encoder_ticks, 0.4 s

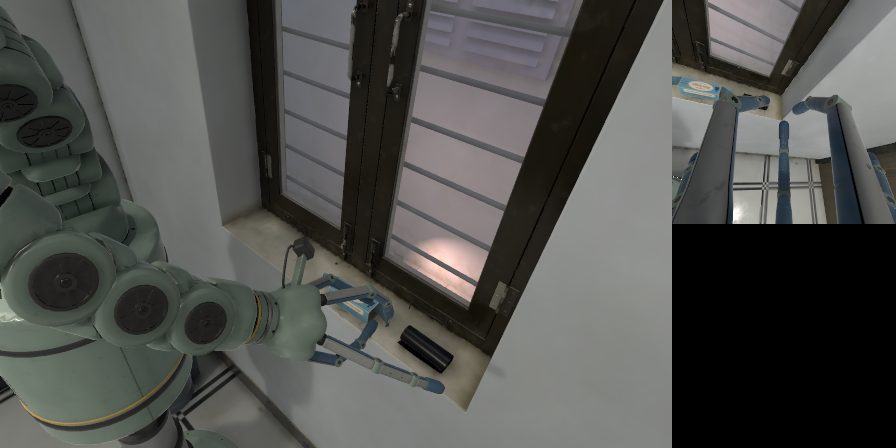R joints 93 11 24 34 51 7 -40, 264 -420 314, 79 -27 -56, -50 -80 -32, 111, tips 0 -45 198, 29 -9 192, 79 108 174, 4 -5 184, -127 -41 174. Torso joints 405. Camera -67 -620 793, 60 52 -61, 68 -73 5
3105,2178,2320,2431,2632,2130,1595,111,0,-45,198,29,-9,192,79,108,174,4,-5,184,-127,-41,174,405

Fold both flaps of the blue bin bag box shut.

2931,2187,2307,2427,2688,2098,1686,121,0,-34,194,28,-9,191,78,109,174,19,-26,166,-127,-41,174,405
